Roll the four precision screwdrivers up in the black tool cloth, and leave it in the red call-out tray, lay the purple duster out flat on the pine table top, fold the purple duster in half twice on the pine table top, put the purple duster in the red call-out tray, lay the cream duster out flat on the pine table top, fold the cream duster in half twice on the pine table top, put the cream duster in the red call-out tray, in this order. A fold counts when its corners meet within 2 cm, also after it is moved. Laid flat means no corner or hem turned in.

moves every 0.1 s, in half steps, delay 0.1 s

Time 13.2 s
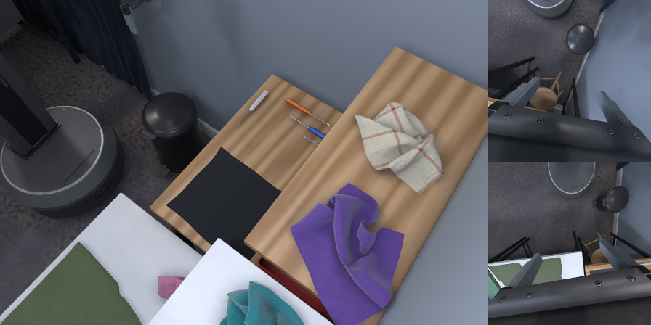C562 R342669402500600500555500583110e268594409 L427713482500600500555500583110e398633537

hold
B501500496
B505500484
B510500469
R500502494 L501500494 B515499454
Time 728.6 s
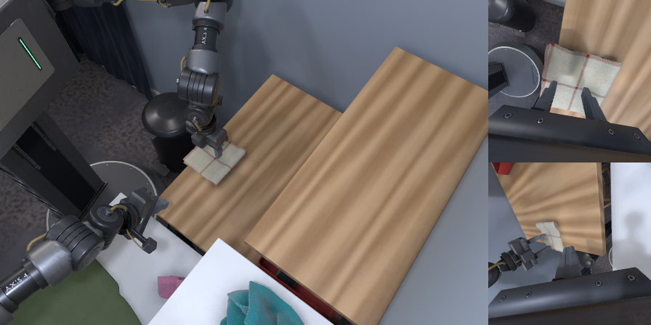C562 R445741349541574553454567442000e378675265 L471760398506600496579493439047e480664454

L491488520481500477500
L491488520481500477500
L491488518483500479500
L493494511489500487500e498520526
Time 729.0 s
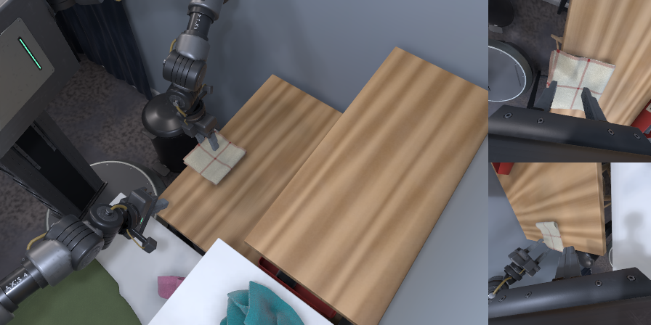C562 R445741349541574553454567442000e378675265 L469757402522596483576472441047e480665463

Le497542522
Le495554519
L500500500e492556515
Le492554515
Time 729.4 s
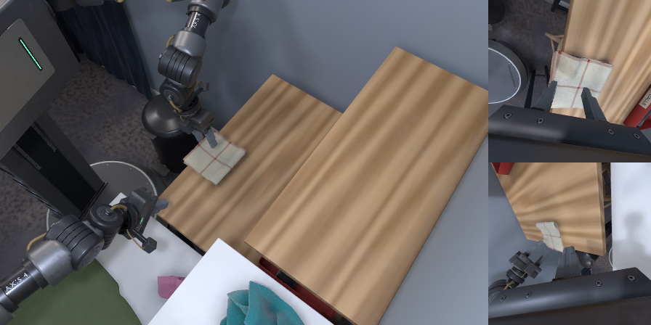C562 R445741349541574553454567442000e378675265 L468757403524595481575469442047e479674467

L500500502499500498503e491550512
L496498507494500490500e495526513
L492496515488500483500e498504518
L490496516483500479500e497492520
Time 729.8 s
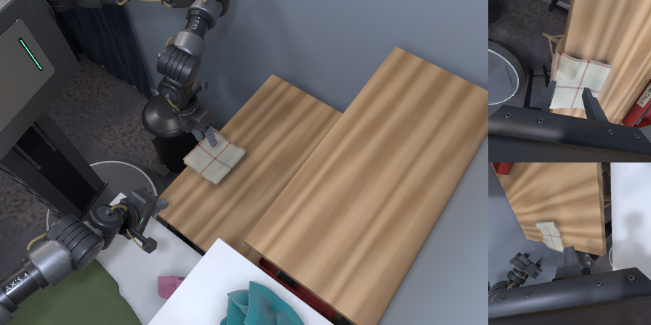C562 R445741349541574553454567442000e378675265 L468757404530593477573462443050e478680470

L490502516483500479500e496496516
L490504514485500480500e499510514
L492508515486500482500e493524521
L492508515486500482500e487538528
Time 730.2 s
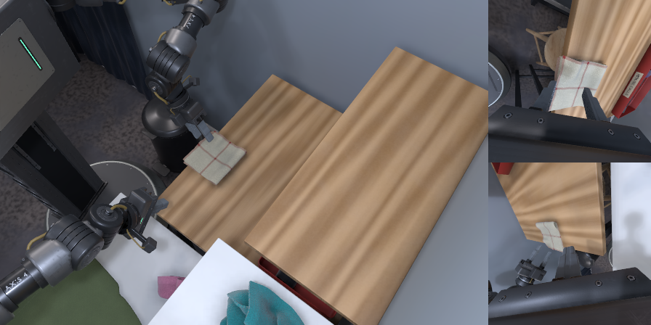C562 R445741349541574553454567442000e378675265 L466757407543584467566446448050e477682474

L490508514486500482500e483546535
L490506508487500484500e482544539
L495504505492500492500e479538542
L497502503495500495500
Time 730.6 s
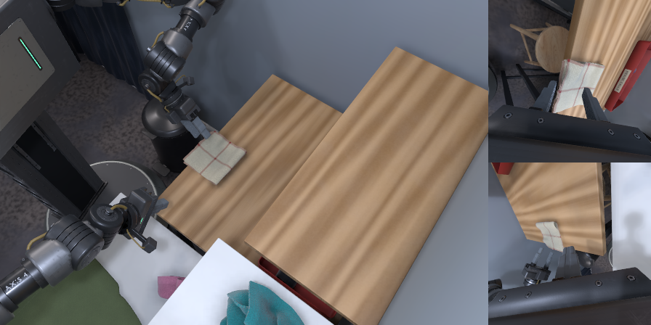C562 R445741349541574553454567442000e378675265 L464759409551577461561436453050e473690481

L486506490493502496500e464562553
L479506478490504498500e431602575
L491502496493502496500e403620597
L510496519498498491500e391606596
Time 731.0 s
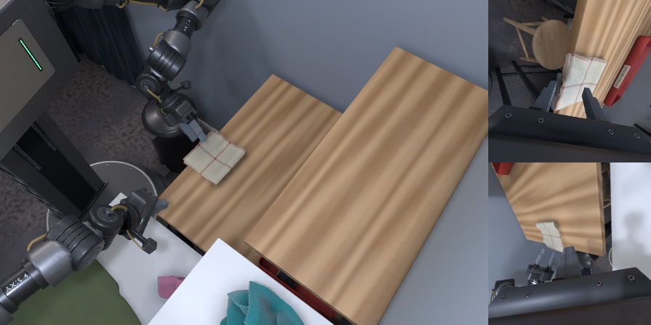C562 R445741349541574553454567442000e378675265 L462760407551574457559433455050e467701489

L514500520e392592576
L508506508e399582549
L503510497e406576528
L504508499e419562517
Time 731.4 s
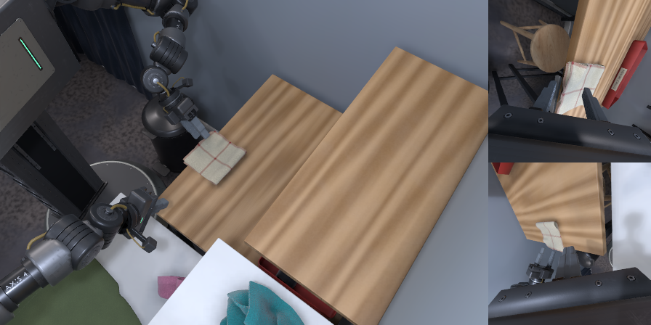C562 R445741349541574553454567442000e378675265 L464761410554573457557431455050e446720504

L502504500500498498500e449536508
Le479514503
hold
hold
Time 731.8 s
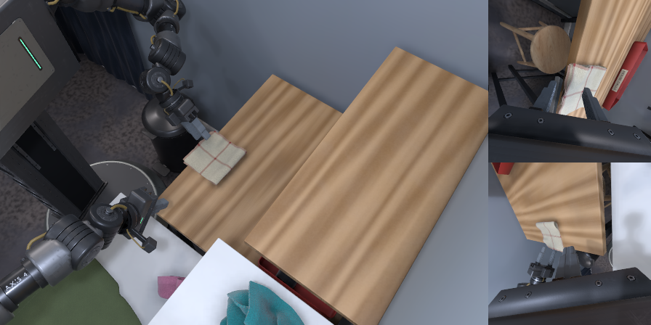C562 R445741349541574553454567442000e378675265 L465762410555572458557431456050e435728507

L500498498
hold
hold
L503504497498502500500e475516500
